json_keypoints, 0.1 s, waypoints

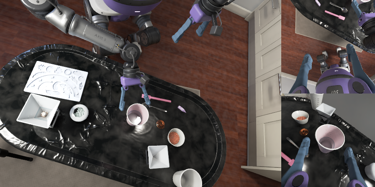R 638 -275 644, 81 -13 -57, -17 -99 0, 100. L 512 -46 853, 0 0 -100, 0 -100 0, 100. Camera 763 -483 1270, -23 36 -90, 42 87 24
{"right": {"points": [541.4, -258.5, 712.8, 648.2, -215.4, 644.0, 628.3, -333.7, 643.7]}, "left": {"points": [511.7, -45.8, 973.3, 511.7, -105.8, 853.3, 511.6, 14.2, 853.3]}}

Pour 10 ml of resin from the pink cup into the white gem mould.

{"right": {"points": [529.8, -260.3, 731.0, 636.5, -217.3, 662.0, 616.6, -335.6, 661.8]}}
